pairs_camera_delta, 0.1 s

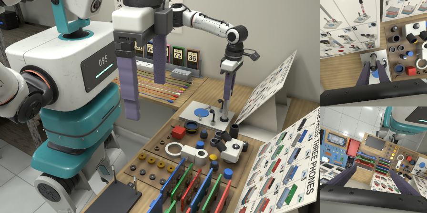R -24 -25 487, 2 83 55, 33 -53 78, 128. L 290 -51 1066, 2 83 55, -56 47 -68, 24. Base. Camera 1503, -2 -83 -55

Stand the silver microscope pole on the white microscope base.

R: position x=+0 y=+0 z=+0 | L: position x=-2 y=+1 z=+1 rotation rx=+0.0 ry=-0.2 rz=+0.1 grip=+15 | base forward=+0 left=+0 turn_left=+0.0
